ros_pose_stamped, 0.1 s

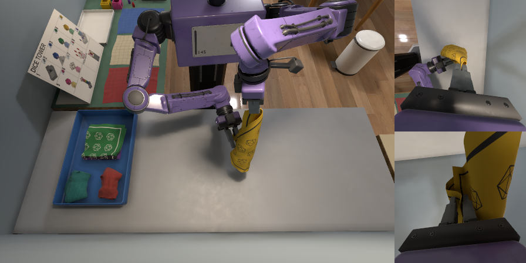R 496 40 983, 96 21 -21, -21 98 0, 17. L 498 48 1257, 15 21 -97, 95 -29 9, 2. Base. Camera 783 -132 1757, -42 3 -91, 9 100 -1
right_pose: {position: {x: 0.4963, y: 0.0402, z: 0.9834}, orientation: {x: -0.082, y: 0.773, z: 0.067, w: 0.626}}
right_gripper: {position: 0.0171}
left_pose: {position: {x: 0.4976, y: 0.0477, z: 1.2571}, orientation: {x: -0.793, y: -0.595, z: -0.124, w: 0.038}}
left_gripper: {position: 0.0019}
base: {forward: 0.0000, left: 0.0000, turn_left: 0.000}

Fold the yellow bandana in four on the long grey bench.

right_pose: {position: {x: 0.4958, y: 0.0400, z: 0.9831}, orientation: {x: -0.082, y: 0.772, z: 0.067, w: 0.626}}
left_pose: {position: {x: 0.4978, y: 0.0477, z: 1.2570}, orientation: {x: -0.793, y: -0.596, z: -0.124, w: 0.038}}
left_gripper: {position: 0.0003}
base: {forward: -0.0002, left: 0.0000, turn_left: 0.000}
